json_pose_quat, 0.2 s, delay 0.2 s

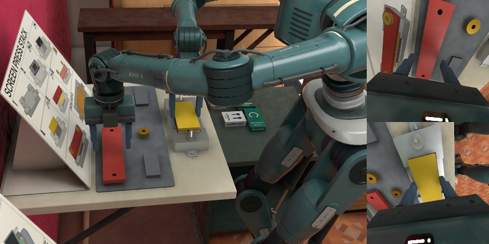R 374 -7 50, 0 0 -100, -100 -3 0, 57. L 565 125 55, 0 1 -100, -100 -4 0, 66. Base. Camera 529 1063 759, -12 -82 -57, -99 12 3
{"right": {"position": [0.374, -0.007, 0.050], "rotation": [0.001, -0.719, 0.695, 0.000], "gripper": 0.057}, "left": {"position": [0.565, 0.125, 0.055], "rotation": [0.002, -0.720, 0.694, 0.002], "gripper": 0.066}, "base": [0.000, 0.000, 0.000]}

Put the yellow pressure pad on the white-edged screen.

{"right": {"position": [0.374, -0.007, 0.044], "gripper": 0.051}, "left": {"position": [0.565, 0.123, 0.027], "rotation": [0.002, -0.720, 0.694, 0.001]}}
